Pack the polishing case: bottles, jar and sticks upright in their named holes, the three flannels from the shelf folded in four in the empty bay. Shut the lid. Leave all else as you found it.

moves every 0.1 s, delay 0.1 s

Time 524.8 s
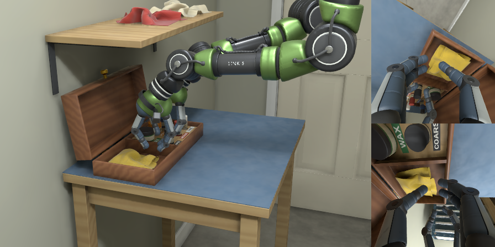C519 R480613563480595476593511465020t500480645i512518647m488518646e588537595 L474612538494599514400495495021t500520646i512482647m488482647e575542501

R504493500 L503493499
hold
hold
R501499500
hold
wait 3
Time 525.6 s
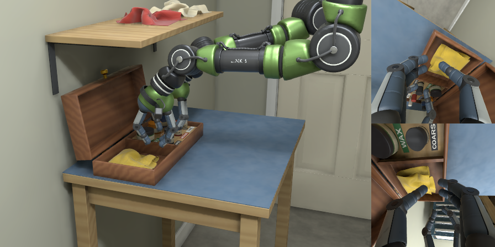C519 R481611563480595476593511465020t500480645i512518647m488518646e589538595 L475610537494599515400495495021t500520646i512482647m488482647e576542500

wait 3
R507496505501501500500t500492501i500508500m500508501 L499502504499501503500t500495500i500505500m500505500
R515492509502502500500t500484501i500517500m500517501 L496505507498502507500
R524489515503503500500t500477500i500524500m500523500 L493509512497503511500t500499500i500501500m500501500
R530486518504503500500t500474500i500527500m500526500 L492512515496504513500t500494497i500505498m500505498
R533485520505503500500t500480499i500521499m500521499 L490513518496505514500t500499500i500501500m500501500
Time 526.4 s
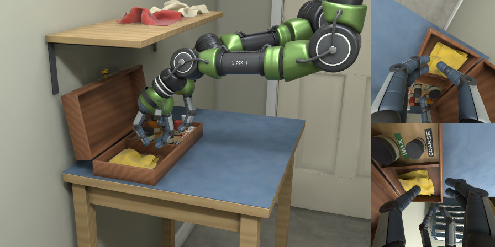C519 R488608567479596480592512463066t500458646i512541647m488540647e597540598 L472613540484598512401484498012t500515645i512486646m488486646e576542500

R534484521505504500500i500512499 L488513521496506514500t500495499i500504499m500504499
R533483521505504500500 L487511524497505511500t500492497i500506498m500506498
R531482521505504500500m500502500 L485509527497504507500t500489495i500509497m500508497
R529480522505503501500 L485508528497504505500t500504501i500497501m500498501
R527478523505503502500 L484507528497503504500
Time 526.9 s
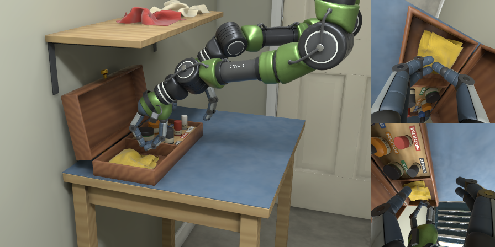C519 R501600577478597488590516459089t500446645i512552646m488553646e611542603 L466618550471595508405470507000t500506642i512493644m488492644e570541505

R527477524506503503500 L484507527497503503500i500494502
R526476524506504503500 L484506528497503503500t500503502
R526476524506504503500 L484508527498503503500
R526476523506504503500 L484511525498503503500
R524478522505503502500 L486515519
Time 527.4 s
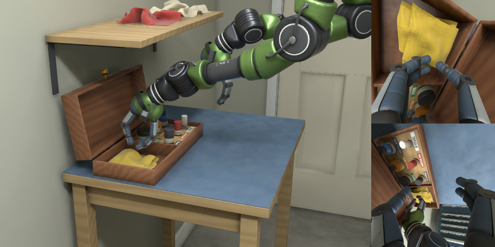C519 R512590588473596498587523456089t500446645i512552646m488553646e625541607 L458622562467594505407466512010t500514646i512487646m488488646e558538514

R522480520505502502500 L489518514499501501500
R518484517504502502500 L493518509
R515487512503502502500 L495515505
R510492507 L498509502
hold
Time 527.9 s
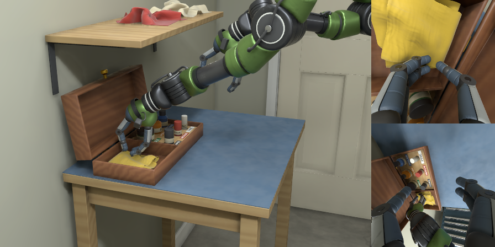C519 R519583595470595504584528454089t500446645i512552646m488553646e634540609 L454629566466594505407466513010t500514646i512487646m488488646e548533521

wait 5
R500500499
hold
hold
R501499499
hold
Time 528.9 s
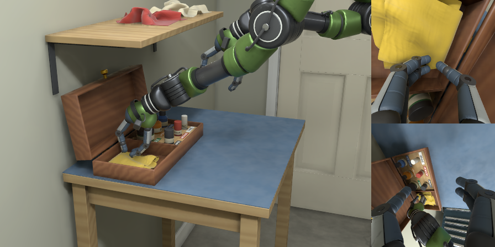C519 R519583595470595504584528454089t500446645i512552646m488553646e634540609 L454629566466594505407466513010t500514646i512487646m488488646e548533521

hold
L501500500
L501502500
L501503500
L501504499
L501505499
L501505499
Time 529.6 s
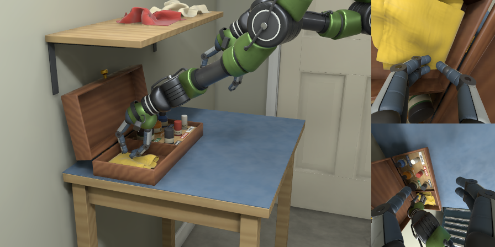C519 R519583595470595504584528454089t500446645i512552646m488553646e634540609 L454630566466594505407466513009t500514646i512488646m488488646e546532522

L501506499i500498501
L501499499
Li500496502m500498501
L501498499i500495503m500497502
Li500495502
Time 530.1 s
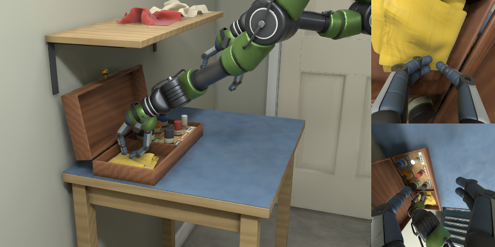C519 R519583595470595504584528454089t500446645i512552646m488553646e634540609 L454631566466594505407466513009t500514646i512489646m488488646e546532522

Li500495502
hold
Rt500504500i500496500m500496500 L502498499t500503500i500492502m500496501
R502496502500500501500t500506500i500494500m500495500 L504491497t500511500i500482501m500486500
R503492505501500503500m500495500 L508481494t500519500i500471500m500475499
